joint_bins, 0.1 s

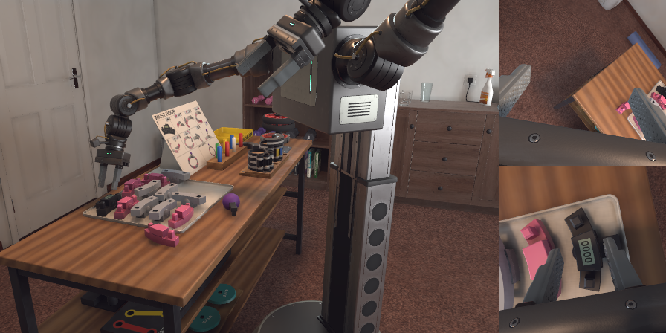R joints 71 40 -88 57 -51 8 -122, 668 -358 94, 29 32 -90, 74 -67 0, 46. L joints 18 136 -7 144 -25 -1 -22, 419 376 522, 73 -16 -66, -3 -98 21, 110. Torso joints 781. Base. Camera 698 1063 597, -35 -88 -31, -93 37 0

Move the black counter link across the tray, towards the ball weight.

125 125 127 122 131 130 126 106 128 128 128 128 128 128 128 255 128 128 128 128
